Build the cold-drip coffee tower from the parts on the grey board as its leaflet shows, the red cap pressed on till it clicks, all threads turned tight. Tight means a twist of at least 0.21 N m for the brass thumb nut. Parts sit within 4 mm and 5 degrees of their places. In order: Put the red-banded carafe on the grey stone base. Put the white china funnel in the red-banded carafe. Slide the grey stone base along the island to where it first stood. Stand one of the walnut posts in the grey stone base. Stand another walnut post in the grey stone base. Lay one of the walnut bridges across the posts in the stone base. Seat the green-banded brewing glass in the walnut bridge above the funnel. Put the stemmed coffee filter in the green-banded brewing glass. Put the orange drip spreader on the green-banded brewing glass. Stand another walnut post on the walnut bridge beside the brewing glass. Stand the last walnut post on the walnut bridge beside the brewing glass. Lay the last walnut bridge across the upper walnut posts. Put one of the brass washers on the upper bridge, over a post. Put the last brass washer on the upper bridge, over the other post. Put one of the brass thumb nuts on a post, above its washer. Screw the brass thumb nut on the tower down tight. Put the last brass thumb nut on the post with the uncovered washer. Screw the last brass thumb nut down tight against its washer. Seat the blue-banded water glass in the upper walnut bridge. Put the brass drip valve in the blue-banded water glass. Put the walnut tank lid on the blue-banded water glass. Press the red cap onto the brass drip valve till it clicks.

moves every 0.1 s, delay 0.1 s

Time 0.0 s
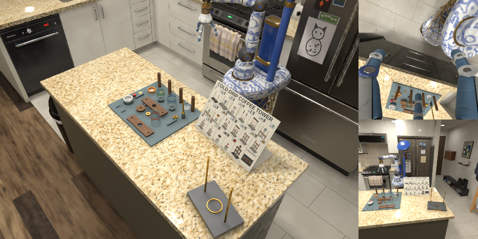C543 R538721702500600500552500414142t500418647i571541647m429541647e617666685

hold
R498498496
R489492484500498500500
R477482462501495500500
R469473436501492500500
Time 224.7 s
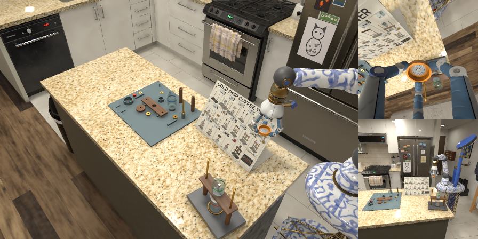C543 R579703458492600500469498405049t500469646i529517646m472517646e664651451

B501519475
B501515480
B501511485
B501507490
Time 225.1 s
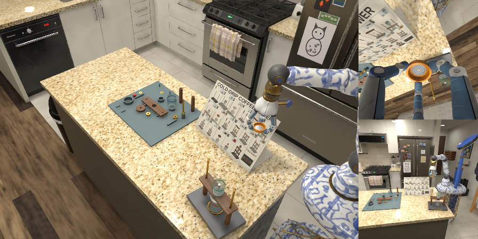C543 R575703462492600501462498408049t500469646i529517646m472517646e659651448

hold
hold
hold
hold
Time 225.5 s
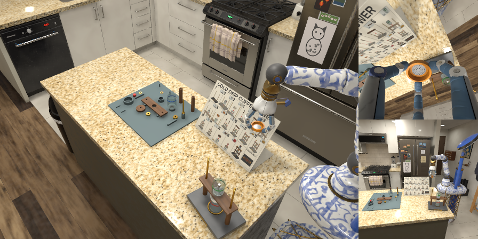C543 R574703463493600501460498408049t500469646i529517646m472517646e658651448

hold
R494503493500499500500
R488507486500498500500
R479513477500496500500
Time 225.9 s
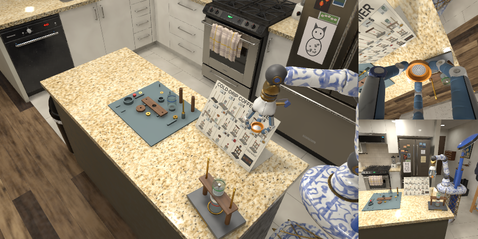C543 R573704462492600501461498408049t500469646i529517646m472517646e658652448

R473517469500493501500
R467520462500491501500
R464521458499489501500
R462522457499487501500
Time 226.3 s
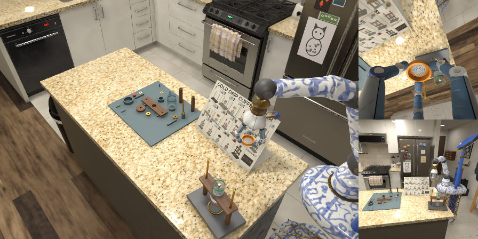C543 R561711448492600500471498404049t500469646i529517646m472517646e649655449

R462522456500486502500
R462523456500487502500
R463522457500488502500
R466520461499490502500
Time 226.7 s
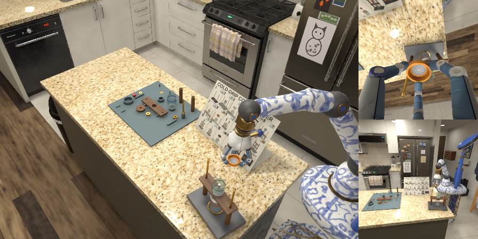C543 R547719433492600499487498401049t500469646i529517646m472517646e632664447

R471517467499492502500
R479512476500495502500
R485508484
R493504492500499501500
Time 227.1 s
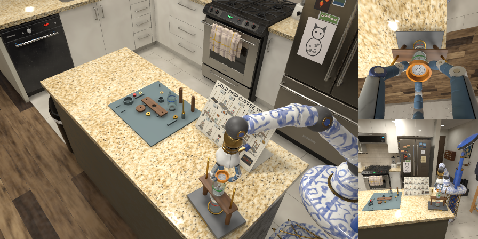C543 R534727418491600498499498400049t500469646i529517646m472517646e618675440

hold
R500499500
R500499500
hold
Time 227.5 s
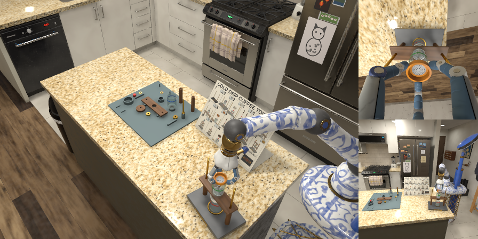C543 R532728417490599497500497400049t500469646i529517646m472517646e616677439

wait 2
R500501500
R499503500
R499505501
R499505501
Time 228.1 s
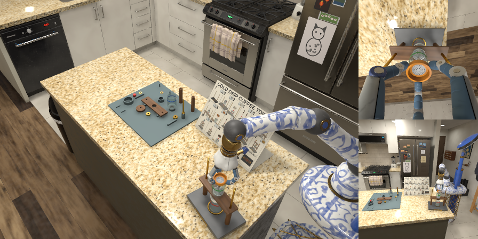C543 R532729417490599497500497400049t500469646i529517646m472517646e616677439

R499505500
R499505500
R500505500
R500505500
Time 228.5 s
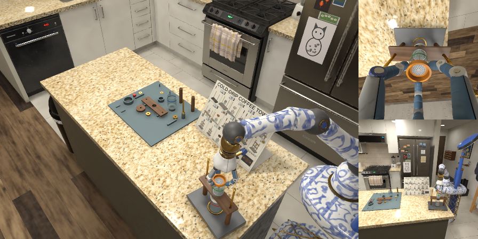C543 R532731417490599497500497400049t500469646i529517646m472517646e616678439

R500505500499500500500
R500505500
R500505501
hold
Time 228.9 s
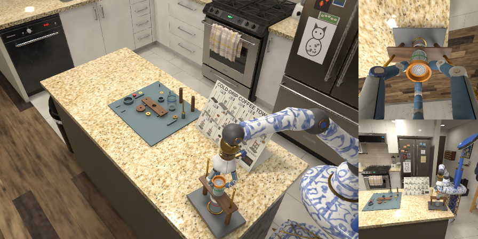C543 R531733417490599497500497400049t500469646i529517646m472517646e616678440

R500501500
R500500500
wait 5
Rt500504499i494497499m506497499
Rt500501500i499500500m501500500
R500500500500499500500t500499500i501500500m499500500
Rt500498500i501501500m499501500
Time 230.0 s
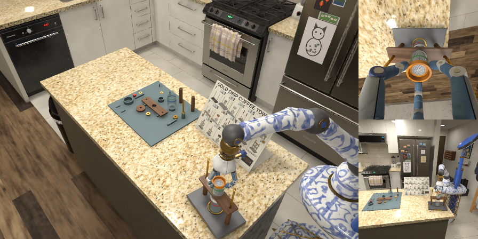C543 R532734417490599497500497400050t500468646i529517646m471517646e616678440

Rt500498500i502501500m498501500
Rt500497500i502501500m498501500
Rt500497500i503501500m497502500
Rt500496500i502501500m498501500
R500498500t500497500
R500490500500501500500t500495500i503502500m497501500
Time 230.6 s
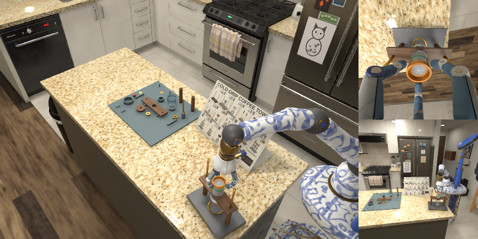C543 R531734417490599497501497400058t500464646i533519647m468519646e616678440

R501482501t500503500i498499500m502498500
R505480506500502500500t500509500i492495500m507496500
R511483512500503499500t500512500i490494500m510494500
R522484523500506499500t500504500i496498500m504498500
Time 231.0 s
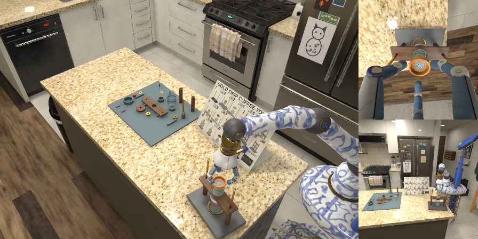C543 R533727418490599497499497400052t500467647i530517647m470517647e617677439

R532484534500509499500t500504499i495497498m506497498
R540483543499512499500t500502500i498499500m502499500
R545484548499515499500i497498499m503498499
R547486550499516498500t500506498i492495498m507496498
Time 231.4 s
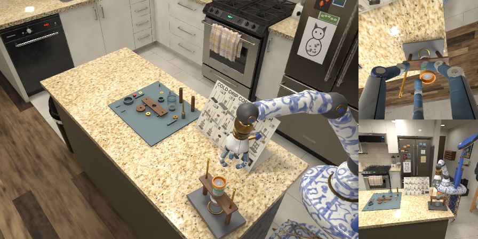C543 R547721433490599497484496401040t500472646i524514646m476514646e630665447

R549487550499517498500t500501501i500500501m500500501
R549489550498517497500t500502500i499499500m501499500
R549490550499518497500t500506499i494497498m506496498
R549492550499519497500t500499500i501500501m499500501
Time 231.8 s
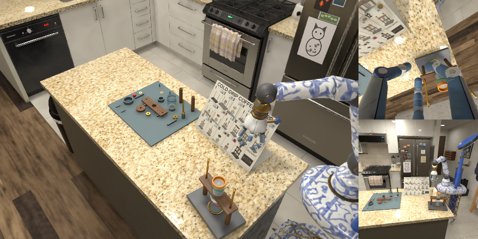C543 R567716453491600497461494408034t500475646i522513646m478513646e652654449

R550494550499519498500
R551495549499519498500
R551496549499520497500
R551497548499520497500
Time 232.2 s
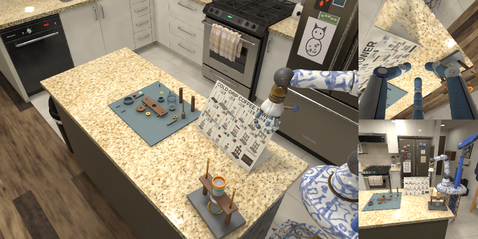C543 R586714471492600498440493420034t500474646i522512647m478512646e667649443

R551499548499520498500
R553501547499521498500
R553502547500521498500
R553503546500521497500
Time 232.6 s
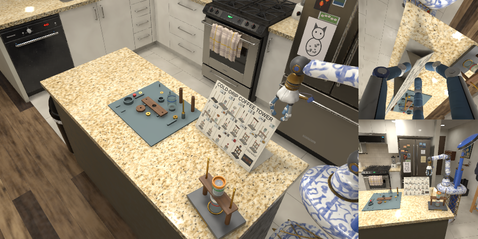C543 R611713493493600498417493445035t500474646i522512647m478513647e674648439

R554504545500521497500
R555506545499521498500
R555507544499521498500
R555508543500520498500
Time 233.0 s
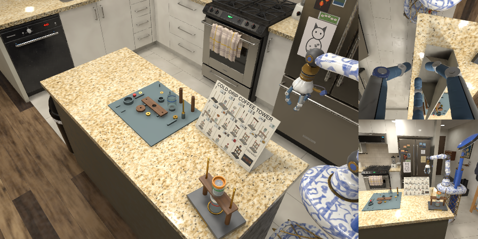C543 R634715511495600498404494473035t500474646i522512647m478513647e676648441

R555509543501520498500
R556510542500520498500
R557512541500519498500
R558512540501519498500
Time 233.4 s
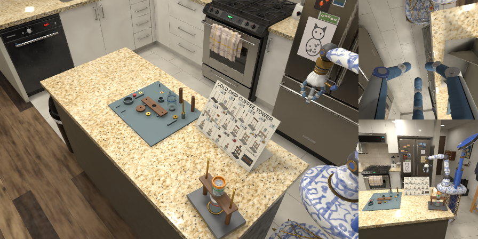C543 R657719528496600498400496501035t500474646i522512647m478513647e677649449

R559512540501519498500
R559513539500518498500
R559514538500516498500
R560513537501516499500
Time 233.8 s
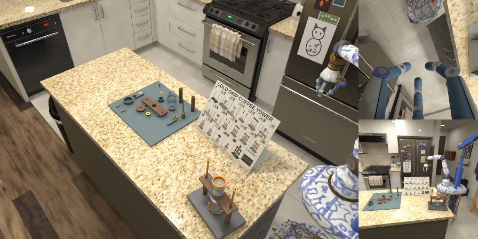C543 R681725544497600499404498527035t500474646i522512647m478513647e679652462

R561513536501515499500
R562512535501514498500
R561511534501513498500
R558508530501511499500
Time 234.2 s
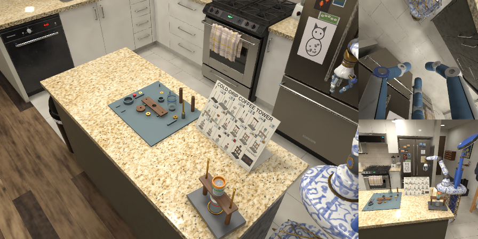C543 R704729556498600499411499545035t500474646i522512647m477513647e685660478

R552506526501508499500
R540503520501505499500
R527501513
R513500507
